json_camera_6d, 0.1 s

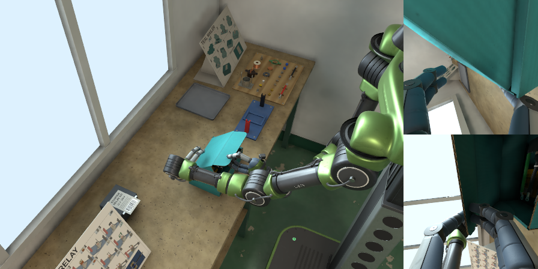R 118 100 1567, -89 -30 34, 5 69 72, 0, tips 0 -10 145, 12 5 145, -12 5 145. L -26 111 1686, 47 -30 83, -38 78 49, 90, tips 0 55 145, 12 -52 147, -12 -52 147. Base. Camera 2243, 0 -67 -75
{"right": {"position": [0.118, 0.100, 1.567], "rotation": [0.453, -0.659, 0.600, 0.047, 0.689, 0.723], "gripper": 0.000, "thumb": [0.000, -0.010, 0.145], "index": [0.012, 0.005, 0.145], "middle": [-0.012, 0.005, 0.145]}, "left": {"position": [-0.026, 0.111, 1.686], "rotation": [0.795, 0.551, -0.253, -0.383, 0.780, 0.495], "gripper": 0.090, "thumb": [0.000, 0.055, 0.145], "index": [0.012, -0.052, 0.147], "middle": [-0.012, -0.052, 0.147]}, "base": [0.000, 0.000, 0.000]}

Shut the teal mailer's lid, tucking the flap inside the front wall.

{"right": {"position": [0.115, 0.119, 1.591], "rotation": [0.453, -0.660, 0.599, 0.058, 0.693, 0.719], "gripper": 0.000, "thumb": [0.000, 0.012, 0.133], "index": [0.012, -0.007, 0.140], "middle": [-0.012, -0.007, 0.139]}, "left": {"position": [-0.026, 0.112, 1.687], "rotation": [0.797, 0.545, -0.258, -0.376, 0.784, 0.493], "gripper": 0.089, "thumb": [0.000, 0.053, 0.145], "index": [0.012, -0.052, 0.147], "middle": [-0.012, -0.053, 0.147]}, "base": [0.000, 0.000, 0.000]}
